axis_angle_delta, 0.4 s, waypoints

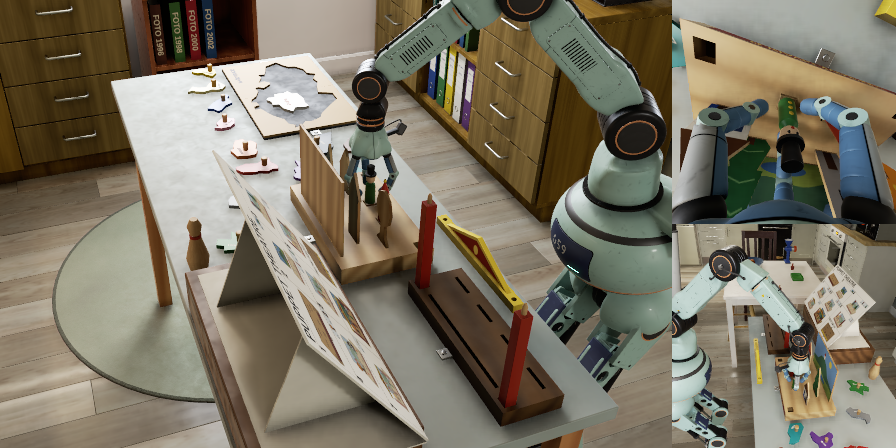R 454 -225 937, 0 3 -100, 20 98 3, 43, tips 0 -29 146, 26 15 146, -25 15 146. Base. Camera 1045 1132 1878, -29 -76 -58, -94 35 1

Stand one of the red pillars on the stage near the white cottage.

position: 0.0 0.1 2.2; rotation: 0.70 -0.70 -0.13 0.6; gripper: 4.2; thumb: 0.0 0.0 0.0; index: -0.1 0.0 0.0; middle: 0.0 0.0 0.0
base: 0.0 0.0 0.0
